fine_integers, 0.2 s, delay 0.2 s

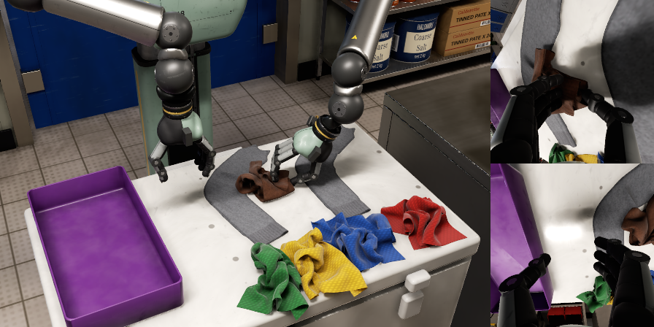R 528 -203 980, -1 1 -100, 1 100 1, 69, tips 0 -44 145, 23 42 147, 0 43 147, -23 43 147. L 534 50 883, -27 -44 -85, 43 74 -52, 30, tips 0 25 145, 23 -23 147, 0 -23 146, -23 -23 146. Base. Camera 1524 -527 1780, -72 34 -60, 43 90 0
52763,-20253,97996,-99,-31348,-126,6905,0,-4418,14483,2303,4246,14651,0,4257,14674,-2303,4255,14662,53369,4976,88271,-7620,-27855,7801,3018,0,2472,14485,2303,-2252,14653,0,-2317,14618,-2303,-2337,14618,0,0,0

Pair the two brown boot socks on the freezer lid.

52757,-20253,97998,-98,-31348,-114,7010,0,-4496,14479,2303,4283,14652,0,4293,14675,-2303,4292,14663,53386,4927,88570,-7616,-27862,7797,1798,0,1729,14485,2303,-1488,14653,0,-1742,14621,-2303,-1760,14620,-20,2,0
